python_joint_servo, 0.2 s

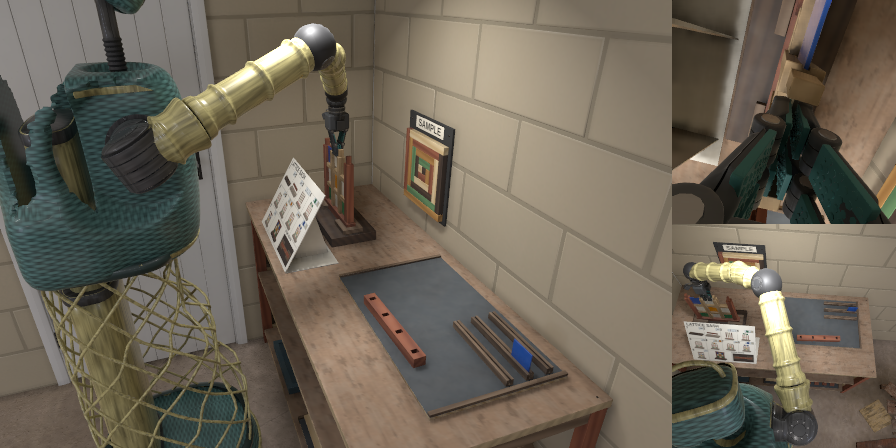R joints 115 -12 54 72 -49 -64 -22, 739 306 1110, 0 0 -100, 100 -3 0, 2. Torso joints 788. Base. Camera 125 -1334 1670, 31 84 -44, 94 -35 -2
arm.servo_j([2.014, -0.209, 0.946, 1.257, -0.861, -1.114, -0.388])
arm.gripper.move(0.002)
torso.move(0.788)
base.move(0.000, 0.000, 0.000)

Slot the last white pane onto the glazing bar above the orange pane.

arm.servo_j([2.010, -0.211, 0.939, 1.261, -0.864, -1.102, -0.384])
arm.gripper.move(0.000)
